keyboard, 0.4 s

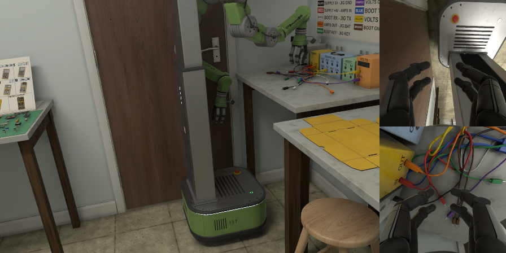R 573 383 1911, -7 99 8, -71 0 -70, 30, tips 19 -23 146, 18 23 147, -18 23 146, -18 -23 146. L 96 705 1959, -24 97 -5, 19 0 -98, 50, tips 18 33 146, 18 -33 146, -18 -33 146, -18 33 146. Base. Camera 1305, -4 35 94, 99 10 0

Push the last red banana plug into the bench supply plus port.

R> a10 f24 w22 k2 q25 l4 x1 L> w1
